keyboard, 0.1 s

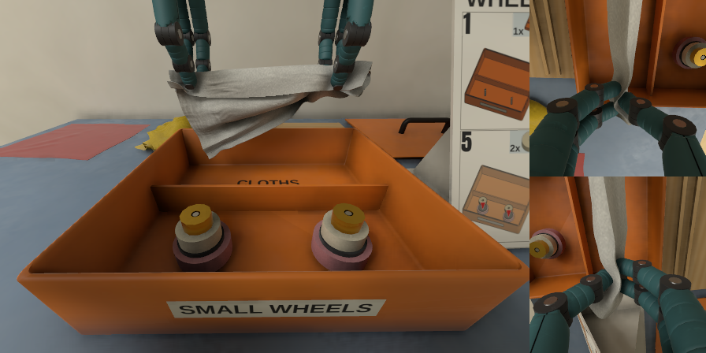R 91 21 280, 0 100 4, 4 -4 100, 0, tips 0 -12 146, 12 5 147, -12 6 147. L -95 20 283, 0 100 2, -3 2 -100, 0, tips 0 9 147, 12 -5 148, -12 -5 147. Base. Head 0 32. Camera 199, 0 53 85, 100 0 0

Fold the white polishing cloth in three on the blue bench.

R> r10 x1 L> r9
